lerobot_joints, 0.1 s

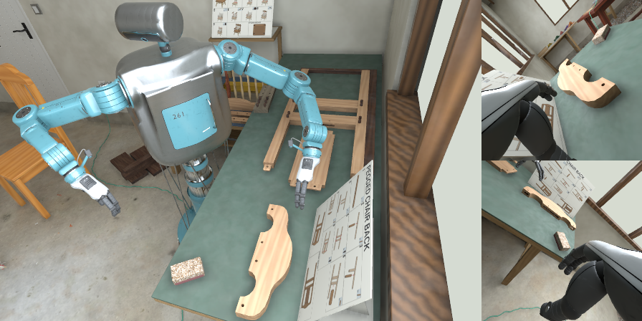R joints 108 121 -111 136 84 -51 -10, 292 -402 166, 0 0 -100, 91 42 0, 64, tips 15 7 124, 21 86 125, 5 86 125. L joints 57 45 -64 81 88 -37 -32, 575 197 71, 14 -16 -98, -63 75 -21, 96, tips 15 27 114, 21 -120 115, 4 -122 116. Torso joints 341. Base. Camera 1147 -283 896, -69 32 -65, 51 85 -13
{"right_j1.pos": 108.3, "right_j2.pos": 120.8, "right_j3.pos": -111.5, "right_j4.pos": 136.2, "right_j5.pos": 84.3, "right_j6.pos": -51.0, "right_j7.pos": -10.5, "right_grip.pos": 67, "right_thumb_x.pos": 15.3, "right_thumb_y.pos": 6.8, "right_thumb_z.pos": 123.8, "right_index_x.pos": 21.1, "right_index_y.pos": 86.3, "right_index_z.pos": 125.1, "right_middle_x.pos": 4.6, "right_middle_y.pos": 86.0, "right_middle_z.pos": 124.8, "left_j1.pos": 57.4, "left_j2.pos": 45.2, "left_j3.pos": -64.3, "left_j4.pos": 80.7, "left_j5.pos": 88.5, "left_j6.pos": -37.3, "left_j7.pos": -31.6, "left_grip.pos": 100, "left_thumb_x.pos": 14.6, "left_thumb_y.pos": 27.1, "left_thumb_z.pos": 114.0, "left_index_x.pos": 20.9, "left_index_y.pos": -120.4, "left_index_z.pos": 114.8, "left_middle_x.pos": 4.3, "left_middle_y.pos": -121.8, "left_middle_z.pos": 115.9, "t1.pos": 340.7, "forward.pos": 0.0, "left.pos": 0.0, "turn_left.pos": 0.0}

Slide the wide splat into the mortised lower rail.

{"right_j1.pos": 108.3, "right_j2.pos": 120.9, "right_j3.pos": -111.5, "right_j4.pos": 136.2, "right_j5.pos": 84.4, "right_j6.pos": -51.0, "right_j7.pos": -10.5, "right_grip.pos": 67, "right_thumb_x.pos": 14.7, "right_thumb_y.pos": 6.7, "right_thumb_z.pos": 123.6, "right_index_x.pos": 21.1, "right_index_y.pos": 86.6, "right_index_z.pos": 125.0, "right_middle_x.pos": 4.7, "right_middle_y.pos": 86.6, "right_middle_z.pos": 124.8, "left_j1.pos": 57.0, "left_j2.pos": 43.6, "left_j3.pos": -64.2, "left_j4.pos": 79.3, "left_j5.pos": 88.5, "left_j6.pos": -36.5, "left_j7.pos": -32.5, "left_grip.pos": 100, "left_thumb_x.pos": 15.5, "left_thumb_y.pos": 27.4, "left_thumb_z.pos": 113.7, "left_index_x.pos": 20.8, "left_index_y.pos": -120.5, "left_index_z.pos": 114.7, "left_middle_x.pos": 4.4, "left_middle_y.pos": -121.1, "left_middle_z.pos": 115.2, "t1.pos": 340.7, "forward.pos": -0.1, "left.pos": 0.1, "turn_left.pos": 0.0}
